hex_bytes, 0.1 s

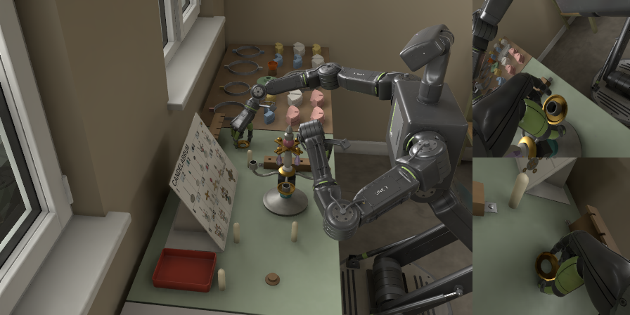R 11 1092 1683, 0 100 0, -75 0 -66, 35, tips 15 12 124, 15 82 125, 6 43 74, -10 40 66, -21 39 59. L 274 945 1298, -1 100 0, -47 0 -88, 45, tips 14 -6 124, 15 -87 126, 6 -45 64, -10 -42 57, -22 -41 52. Base. Camera 1106, -1 57 82, 100 2 0

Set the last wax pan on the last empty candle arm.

800800800800800800CBC7FF7E080080C81280080080080080080080080080080080080080080080080084280080080080080080080080581280180F82C7F27EB80F800800800
